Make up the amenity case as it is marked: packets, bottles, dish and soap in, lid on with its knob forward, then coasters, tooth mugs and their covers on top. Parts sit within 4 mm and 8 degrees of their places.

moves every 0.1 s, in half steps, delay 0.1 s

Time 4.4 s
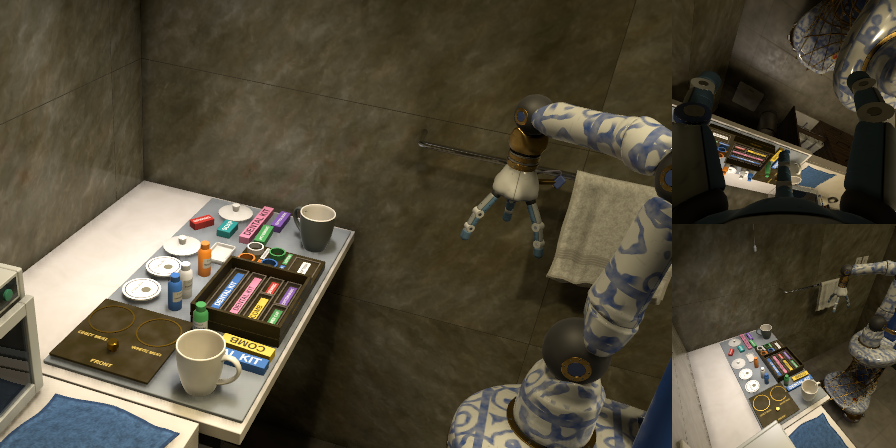C529 R605669555500600501469500405142t500418647i571541647m429541647e643602483

hold
B502499500
B506495500
B513490500
B520484501
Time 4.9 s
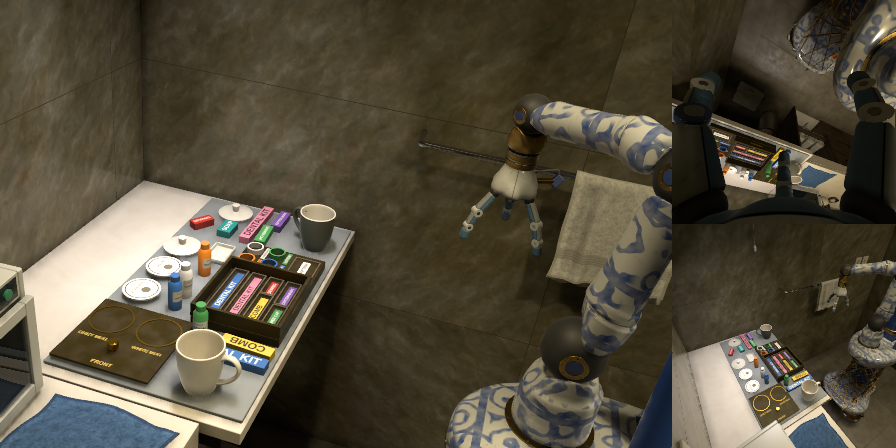C529 R603669557500600501469501405142t500418647i571541647m429541647e643602485

B526479501
B531475501
B536472500
B541468501
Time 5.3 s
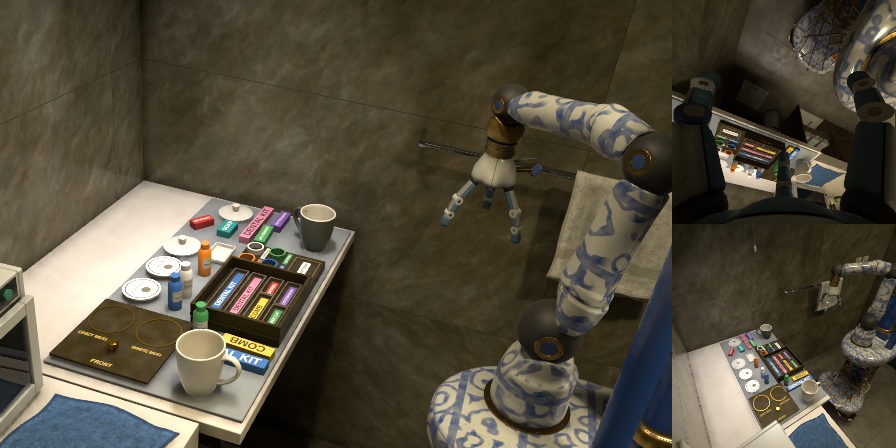C529 R595669569500600501470501405142t500418647i571541647m429541647e635602496

B544465501
B547463501
B549462501
B551461501
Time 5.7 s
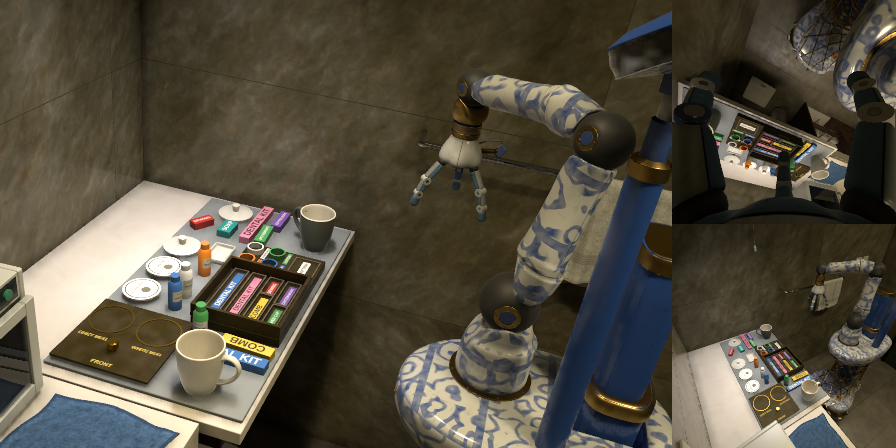C529 R581669590500600501470501405142t500418647i571541647m429541647e622602515

B551460501
B550460501
B549461501
B547463501
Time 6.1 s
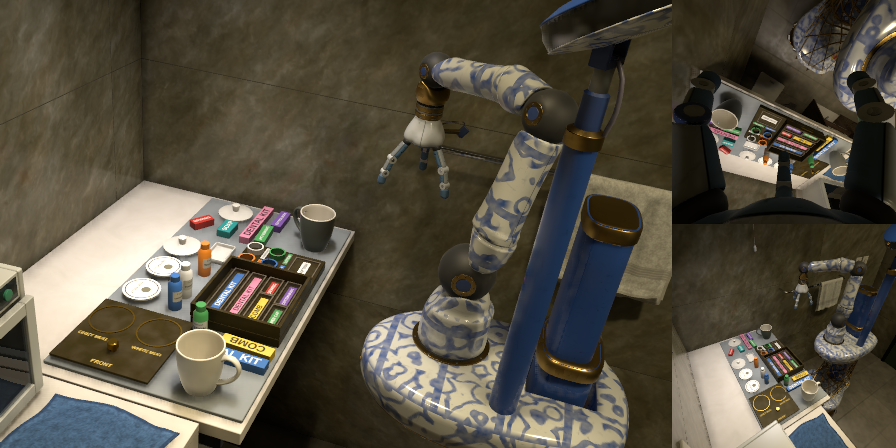C529 R564669612500600501470500405142t500418647i571541647m429541647e606602538

B544466501
B540469501
B535472501
B530476501
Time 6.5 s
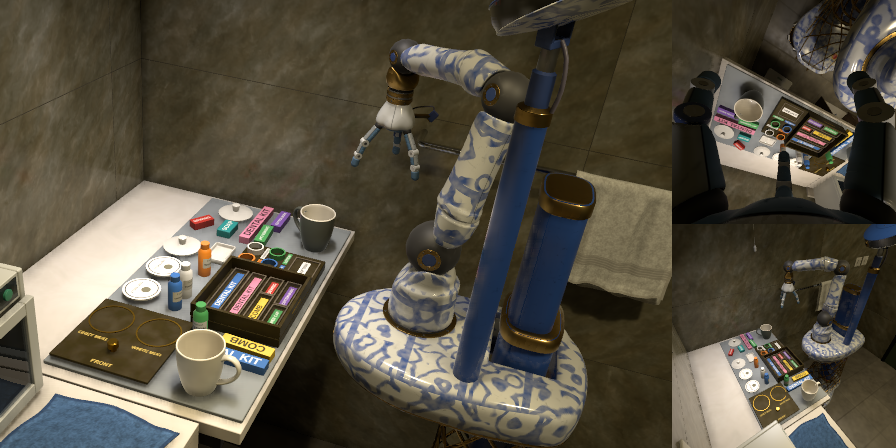C529 R551669631500600501470500404142t500418647i571541647m429541647e592602558

B525481500
B519486500
B512490500
B505495500
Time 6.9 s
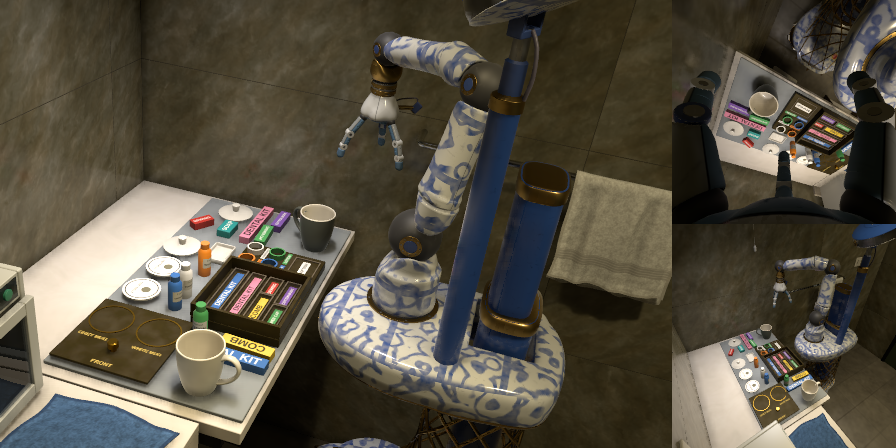C529 R543669642500600501470500404142t500418647i571541647m429541647e584602570

hold
hold
hold
hold
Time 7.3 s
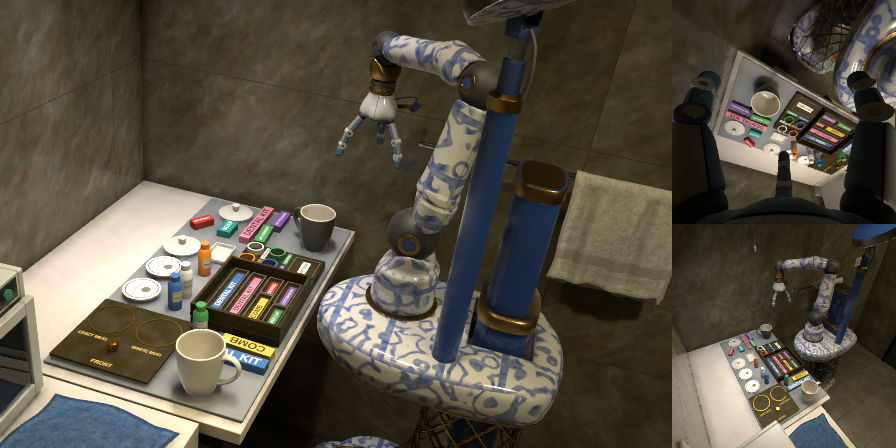C529 R543669642500600501470501404142t500418647i571541647m429541647e583602571

R496488502500504500500t500504500i496498500m504498500
R490478505500508500500t500510500i492495500m508495500
R477484513500518500500t500512500i490494500m510494500
R467494520500528500500t500510500i491495500m509495500
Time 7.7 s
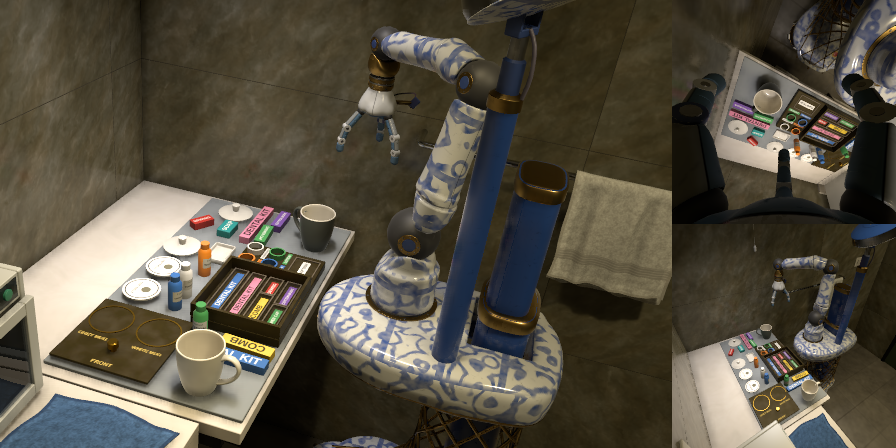C529 R541666643500600501466501406133t500425647i564537647m436537647e582601572

R458504525500534500500t500507500i491495500m509495500
R456512525500536500500t500505500i491495500m509495500
R456516525500536500500t500505500i491495500m509495500
R456516527500538500500t500506500i491495500m509495500
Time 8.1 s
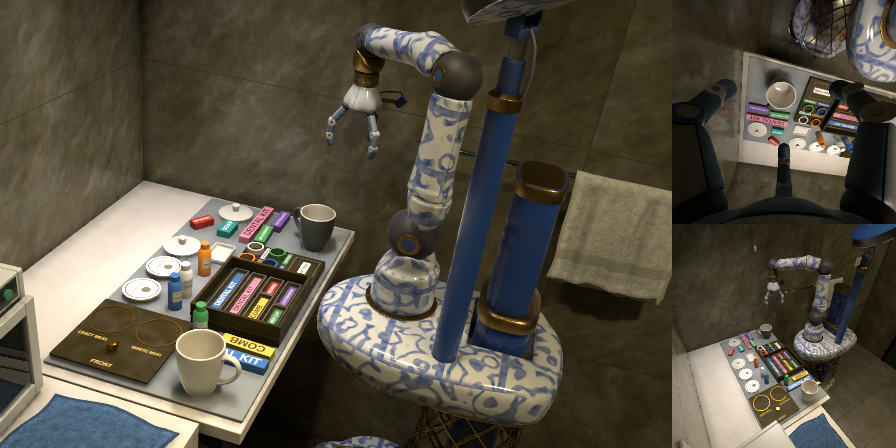C529 R533668648500600500444500417109t500435647i553531647m447531647e570600575

R454516527500538500500t500507500i491495500m509495500
R454514525502538500500t500508500i491495500m509495500
R456514525502536500500t500508500i490494500m510494500
R456516527502536502500t500508500i490494500m510494500
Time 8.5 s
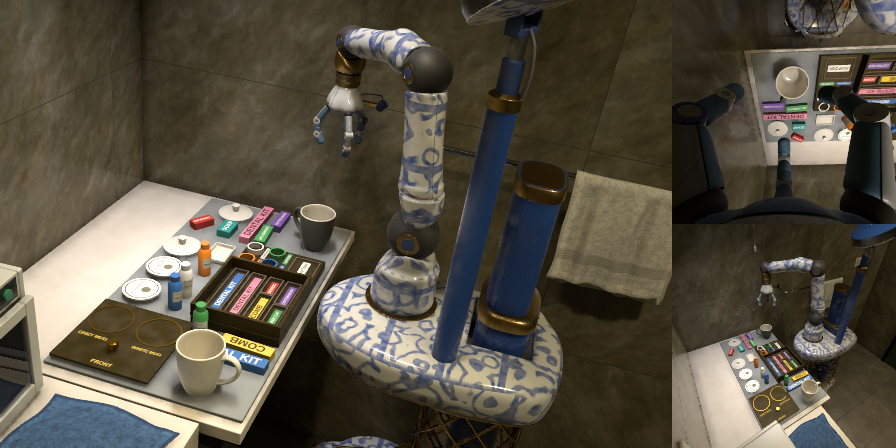C529 R523671654501600500423501437087t500444647i543525647m457525647e557600580

R454516527500538502500t500508500i490494500m510494500
R456514525500538500500t500508500i495497500m505497500
R456516525500536500500t500511500i495497500m505497500
R456516525502536500500t500512499
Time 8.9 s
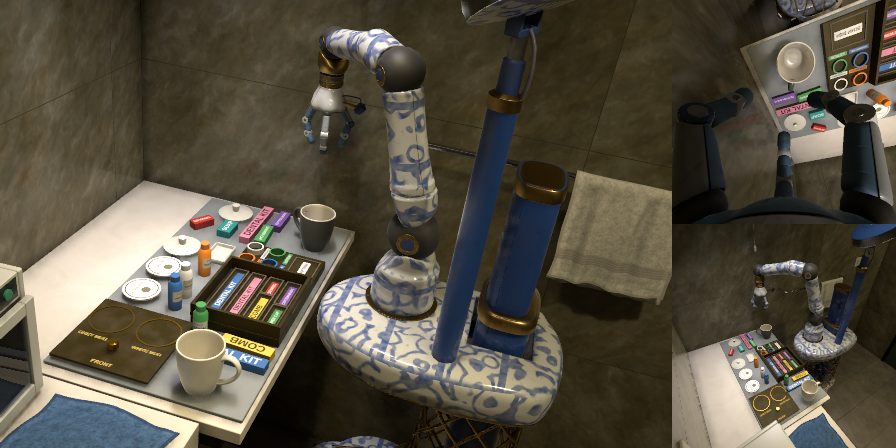C529 R513674660501600500408501461065t500454647i533519647m467519647e544603585

R454518527502538500500t500508498i487493496m513493496
R454520525502538502500t500502500i499499500m501499500
R454522525500536502500t500502500i502501500m498501500
R456526525500536502500
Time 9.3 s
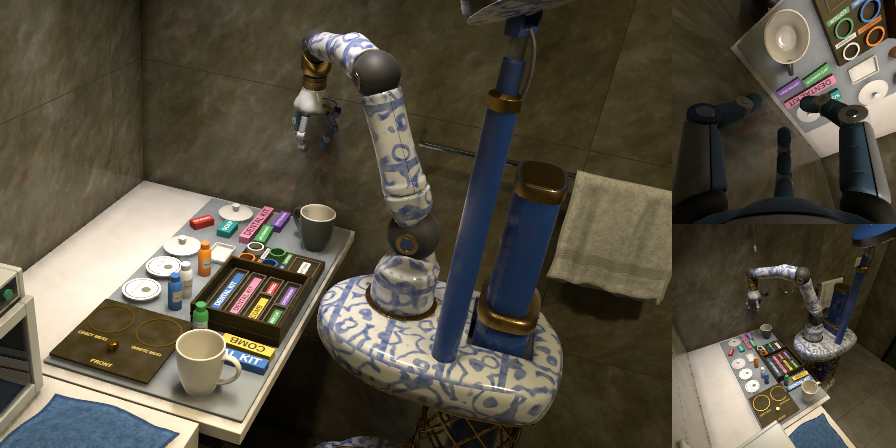C529 R503679666500600500401500488049t500463646i526515646m474515646e533607589

R456534527500538500500
R456540527502538500500
R456558525502536502500e449538521
R461576522502532502500
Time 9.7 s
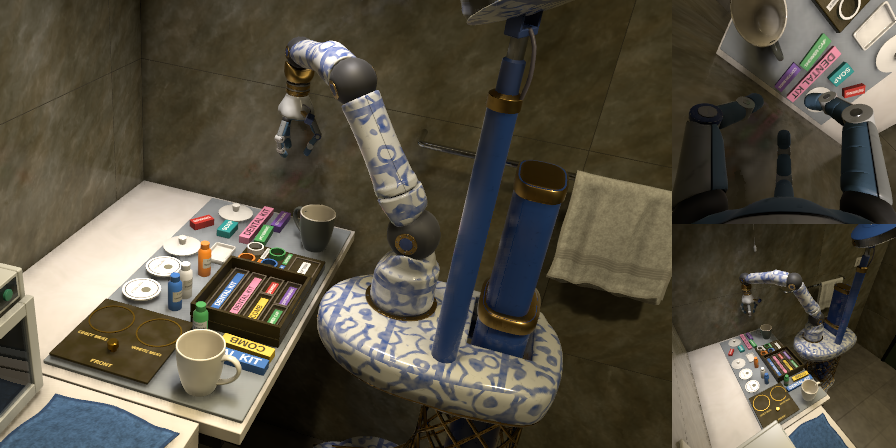C529 R494686672501600500401501516054t500465646i530517646m470517646e523614595

R473592514500520500500
R490604507500510500500
R500608502502504502500
R502608500
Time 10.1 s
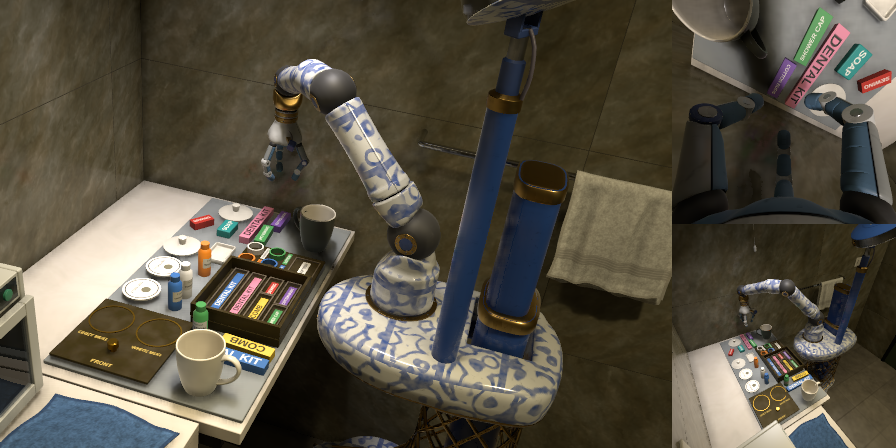C529 R489707674500600500404501529054t500465646i530517646m470517646e513622600

R500602498e471532516
R500592498
R502564498
R502536500
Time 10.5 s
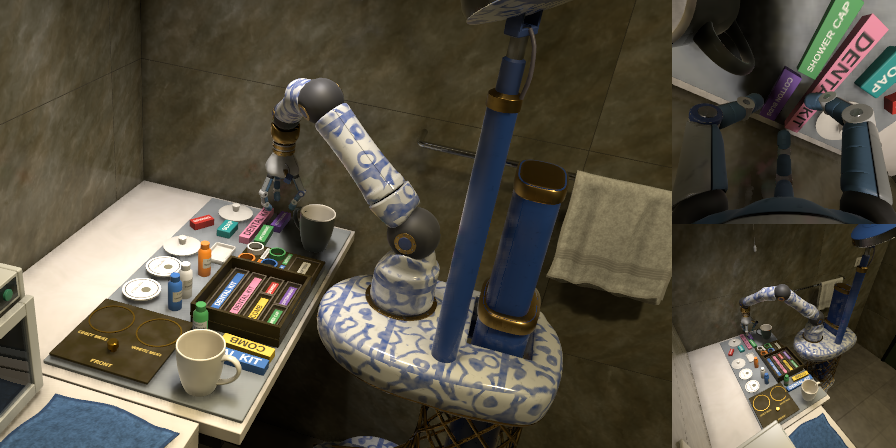C529 R489729674500600500404500529054t500465646i530517646m470517646e508629604

R500518500500500500500
R500510500
hold
R500500500
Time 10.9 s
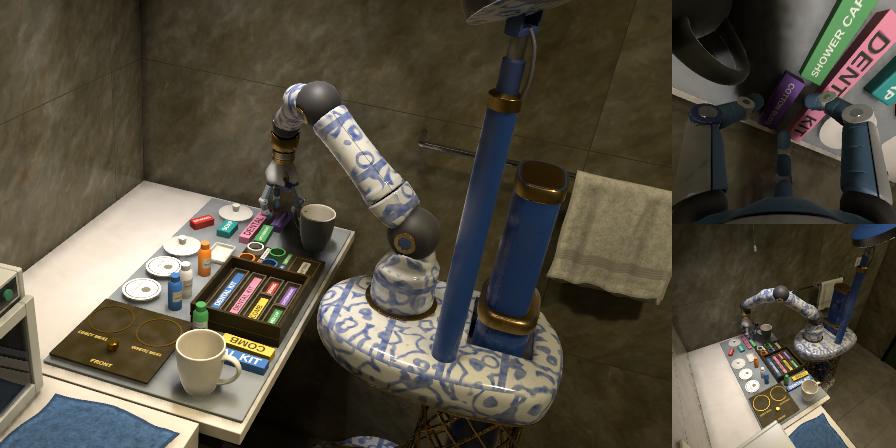C529 R489733674500600500404500529054t500465646i530517646m470517646e507631605

R500500500
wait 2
R496512500
R494526500500498500500t500502500i498499500m502499500
R494530500i496498499m504498499
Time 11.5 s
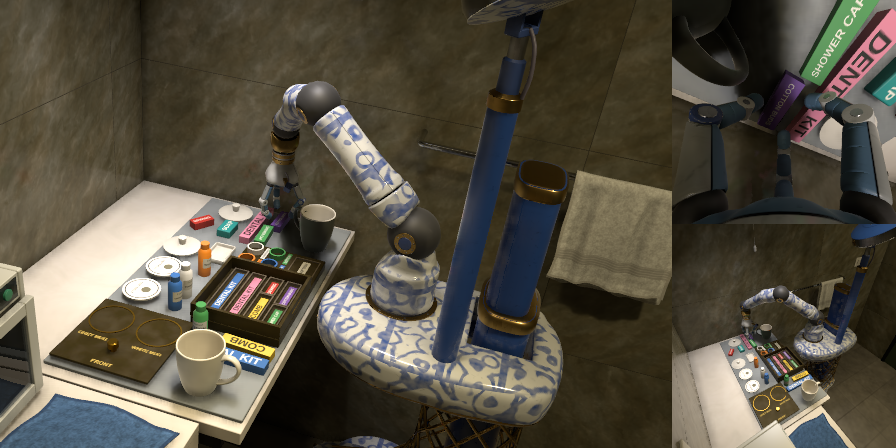C529 R488734674500600500404500529054t500465646i530517646m470517646e506631606

R498526500t500501500i499499500m502499500
R500514500t500502500i497498500m503498500
Rt500500501i501500501m499500501
hold
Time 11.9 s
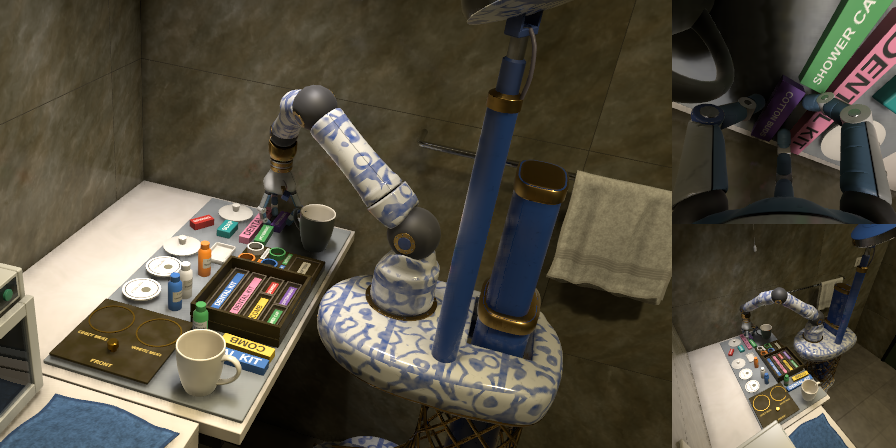C529 R488739674500600500404500528049t500467646i528516646m472516646e505634607

Rt500504500i496498500m504498500
Rt500510500i491495500m509495500
Rt500503499i497499499m503499499
Rt500505498i494497497m506497497
Rt500508497i492494496m508494496
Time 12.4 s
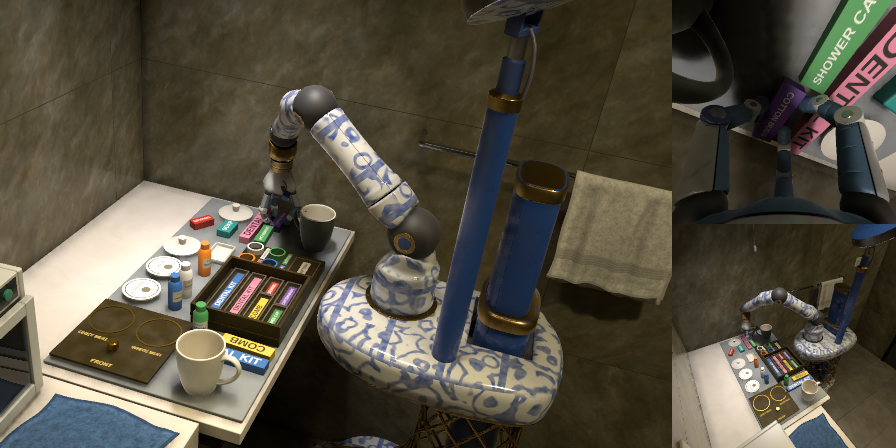C529 R488739674500600500404500528038t500472647i523514647m477514647e505634607

Rt500509497i491494496m509494496
Ri492494497m508494497
Rt500509497i495495498m505495498
Rt500510497i498495499m502495499
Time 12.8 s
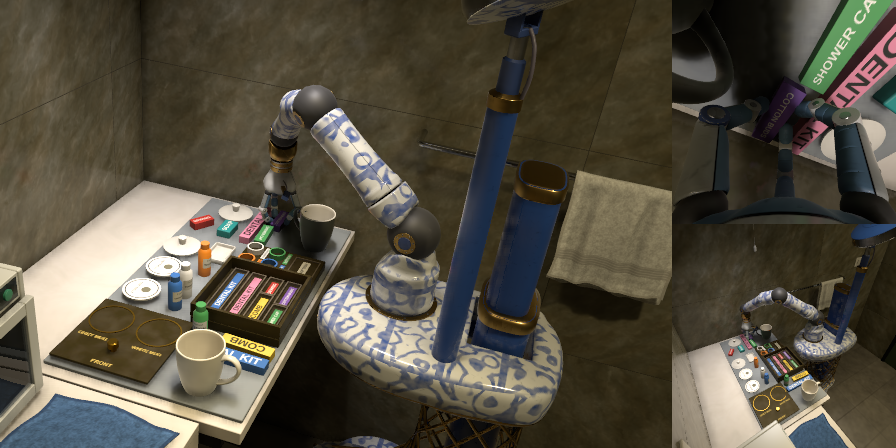C529 R488739674500600500404500528029t500473646i516512644m484512644e505634607

Ri500495500
Rt500509497i500494499m500494499
R500486500
R500462500
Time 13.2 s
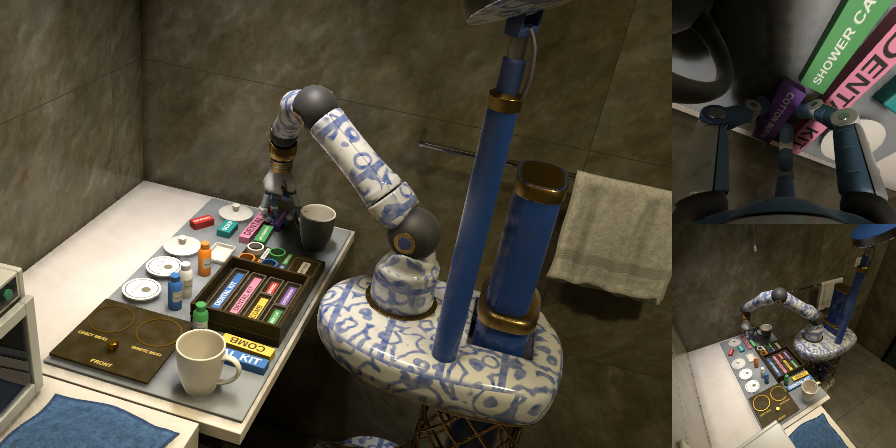C529 R488739674500600500404500528028t500473646i515512644m485512644e505634607

R500432500
R500408500i500493499m500493499e520466475
R500394494e522462469
R501394484
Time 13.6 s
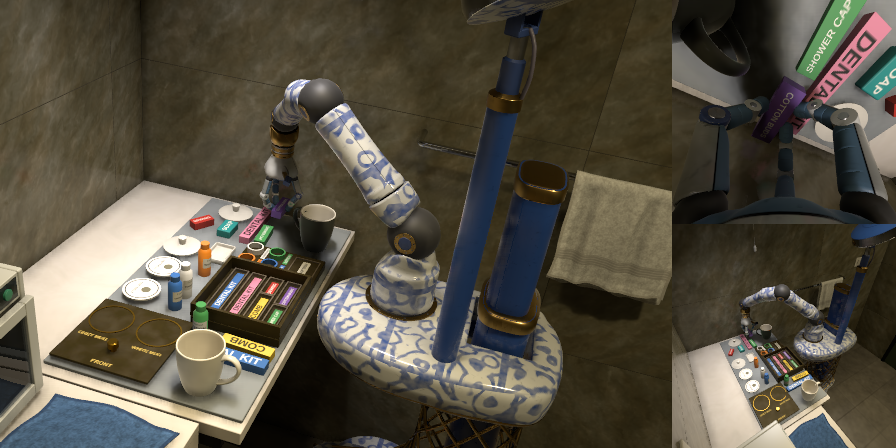C529 R488726674500600501404500528028t500473646i515512644m485512644e508628603

R502408462500500498500
R506432430500500494500i501494499m499493499
R508462402499500492500
R511490392499500490500i497496498m503496498
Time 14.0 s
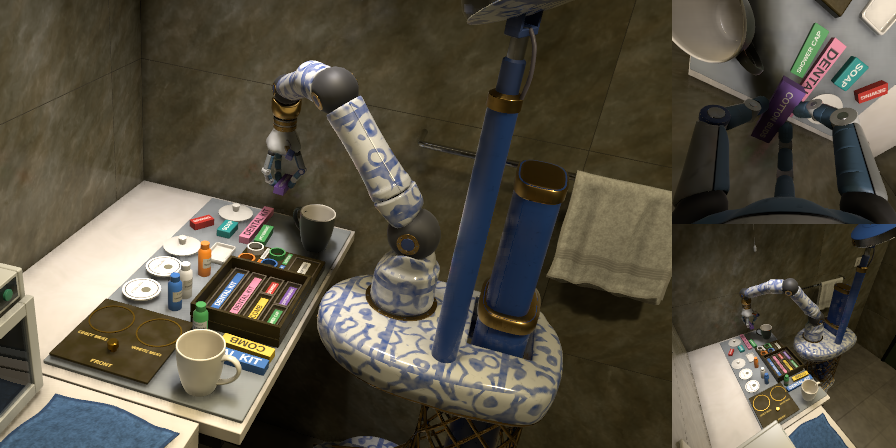C529 R489706666501600501404501528028t500472647i515511644m485511644e515618593

R513508391499500490500e531468430
R511518388499500490500
R511520386499500490500
R513522387499500490500
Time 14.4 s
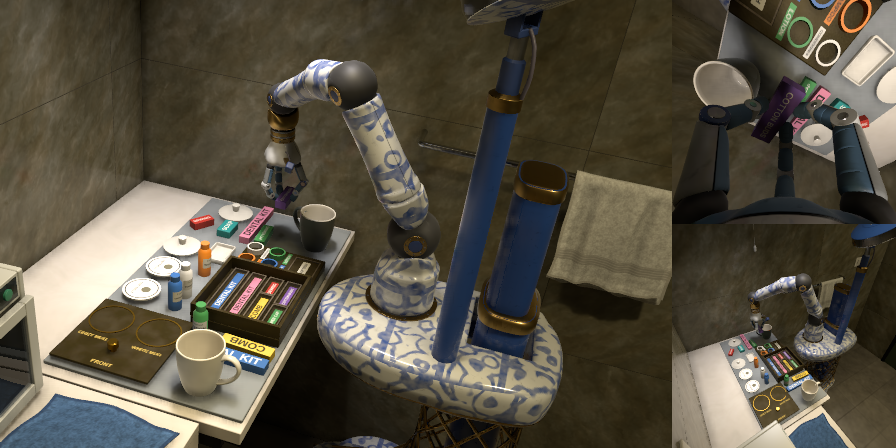C529 R491706643507600501404507529028t500473646i515512644m485512644e523610578

R513522389499502490500
R511522388501502490500
R511520388501500490500
R511520388499500490500e528492470
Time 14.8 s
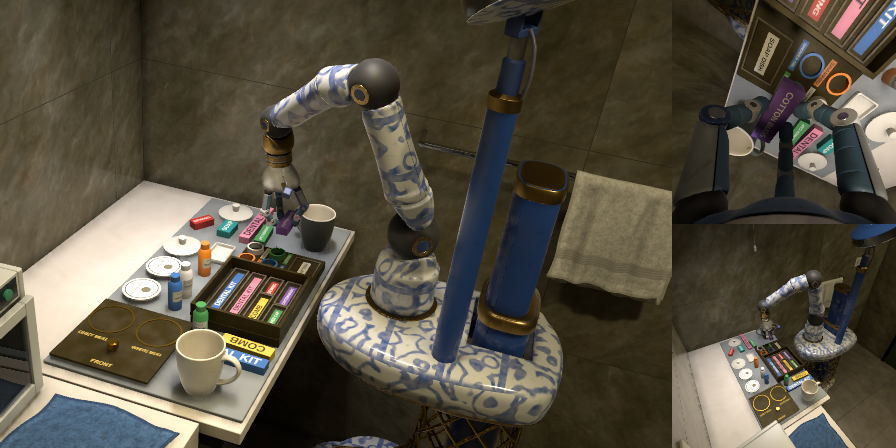C529 R493711619514599502405513529028t500473646i515512644m485512644e532605568

R513520391499500490500e522494471
R513520393499500492500e520496475
R510528400499500492500
R510542414498502494500
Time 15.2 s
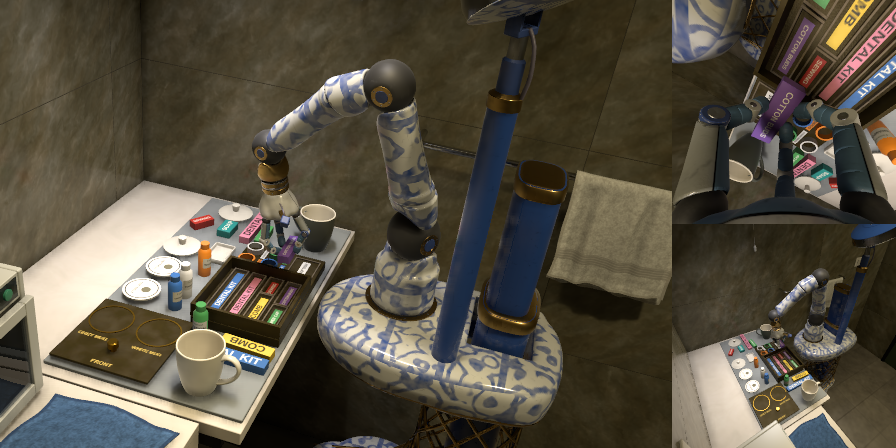C529 R496716595520598502406519529028t500473646i515512644m485512644e538603562

R506546440498502496500
R504536472498500498500
R502524494
R500514500
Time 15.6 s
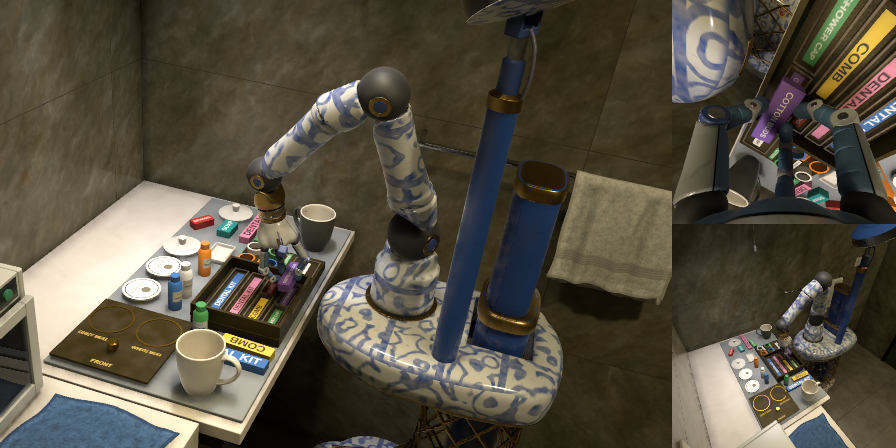C529 R497724581524597502407522530028t500473646i515512644m485512644e534606556

hold
R498502502
hold
R500500500
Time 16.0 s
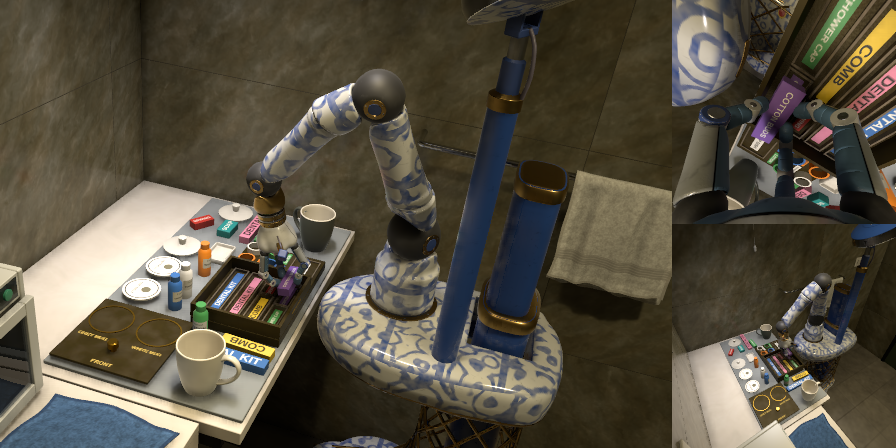C529 R497726581524597501407522529028t500473646i515512644m485512644e532607555

hold
hold
hold
R498508500498502498500
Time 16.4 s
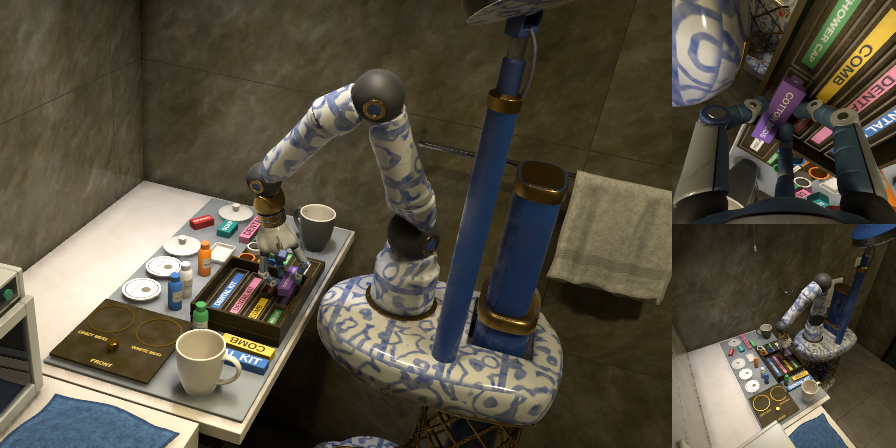C529 R497726581524597501407522529028t500473646i515512644m485512644e532607556

R498516500496502498500
R498520500
R500518500
R498514498
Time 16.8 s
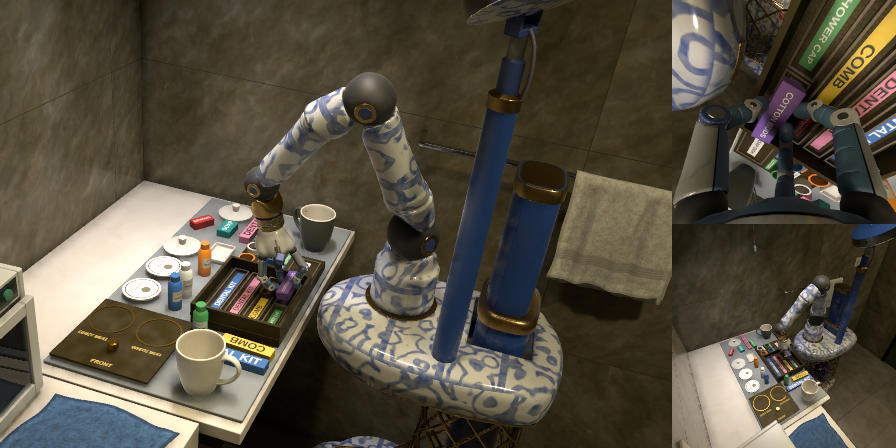C529 R497730581525597499408524530028t500473646i515512644m485512644e529608555

R496510498
R496508498
R498506498
R498504498
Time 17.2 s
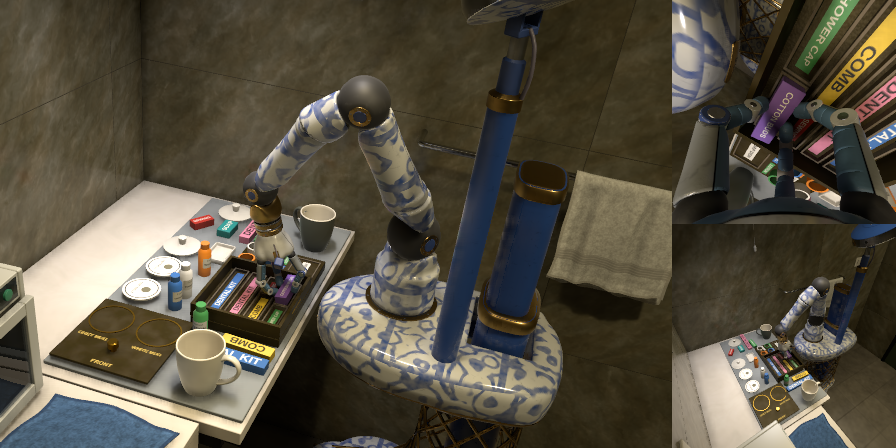C529 R496732581525597499408524530028t500473646i515512644m485512644e526610554

hold
hold
Rt500509497
Rt500506498i502498500m498498500
Rt500500499i509502502m492502502
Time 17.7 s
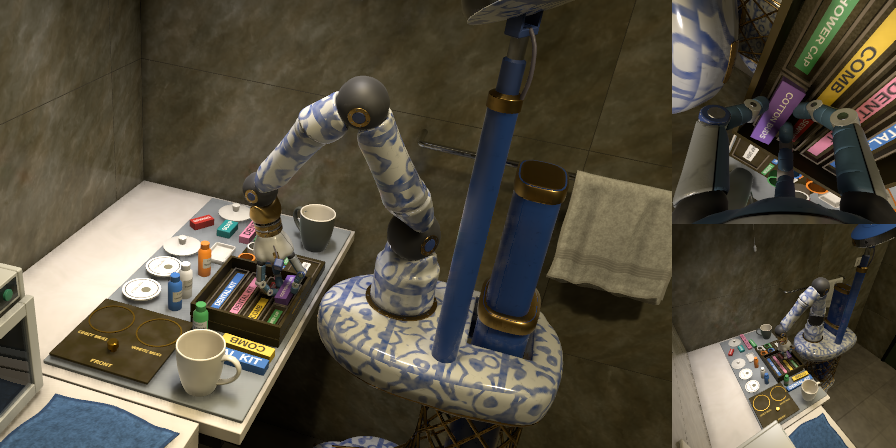C529 R496732581525597500408524530027t500473647i514512644m485512644e526610554

Rt500495500i513504503m487504503
Rt500495500i513504503m487504503
Rt500496500
Rm497501500
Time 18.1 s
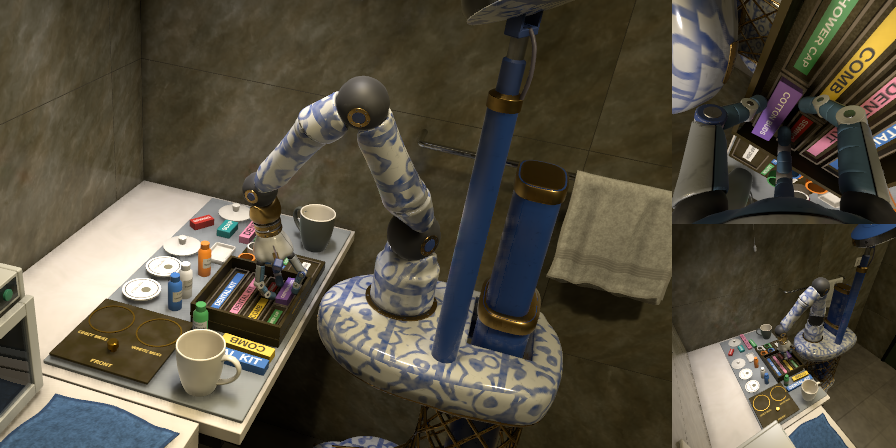C529 R496732581525597499408524530044t500469646i524514646m474515646e526610554

Ri505503501
Rt500501500
Ri505503501
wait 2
R500486500
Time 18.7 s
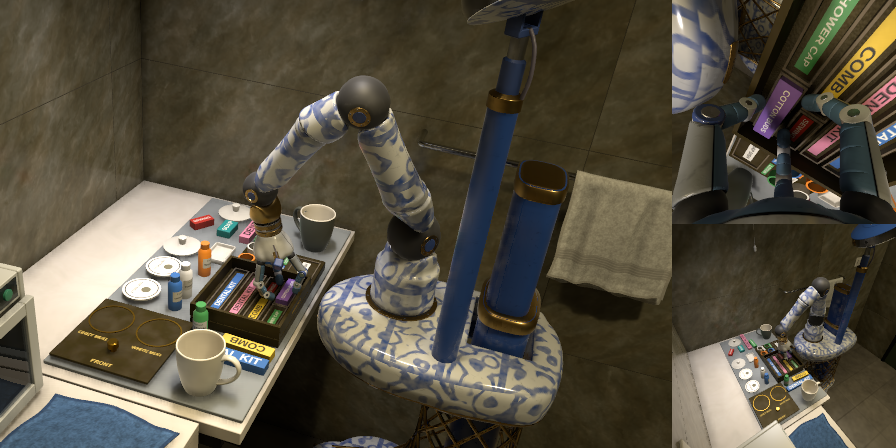C529 R496732581525597499408524530048t500468646i528516646m472516646e526610554

R498468502i504503501
R487452517500504500500i500501500
R473448538500508502500t500497500i500500499m498501500
R456466561500512504500
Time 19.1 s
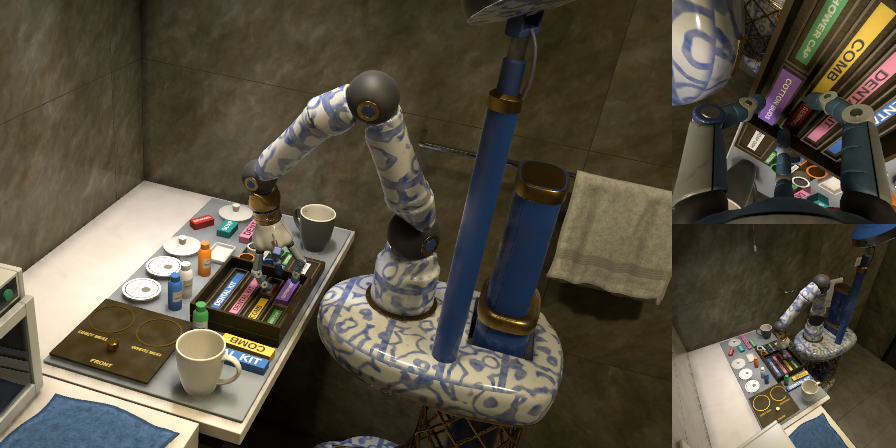C529 R494725583524597499408523531051t500468646i531518647m472516646e530608556

R445486581502516506500e449522509
R438498588501516508500e435532512
R436500588501516508500
R438500588501516508500
